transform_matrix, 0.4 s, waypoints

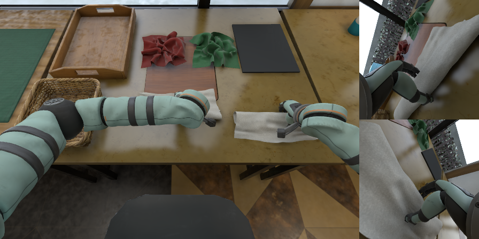R 441 -359 13, 0 -26 -97, 100 0 0, 55, tips 12 5 105, 17 77 105, 4 69 106. L 469 9 16, 0 26 -97, -100 0 0, 55, tips 13 -5 105, 18 -76 106, 4 -71 105. Base. Head 0 52. Camera 163 -1 542, 46 0 -89, 0 -100 0
right matrix: -0.001 1.000 0.005 0.441 0.966 0.002 -0.257 -0.359 -0.257 0.004 -0.966 0.013; gripper: 0.055; thumb: 0.012 0.005 0.105; index: 0.017 0.077 0.105; middle: 0.004 0.069 0.106
left matrix: 0.003 -1.000 -0.003 0.469 -0.965 -0.004 0.262 0.009 -0.262 0.002 -0.965 0.016; gripper: 0.055; thumb: 0.013 -0.005 0.105; index: 0.018 -0.076 0.106; middle: 0.004 -0.071 0.105
base: 0.000 0.000 0.000
head: 0.000 0.899

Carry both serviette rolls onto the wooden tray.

right matrix: -0.003 1.000 -0.001 0.440 0.966 0.003 -0.257 -0.359 -0.257 -0.001 -0.966 0.012; gripper: 0.033; thumb: 0.012 0.010 0.105; index: 0.018 0.069 0.106; middle: 0.004 0.061 0.106
left matrix: 0.003 -1.000 -0.003 0.469 -0.967 -0.003 0.255 0.008 -0.255 0.002 -0.967 0.017; gripper: 0.044; thumb: 0.013 -0.012 0.105; index: 0.018 -0.073 0.106; middle: 0.004 -0.063 0.105
base: 0.000 0.001 -0.001
head: -0.001 0.899
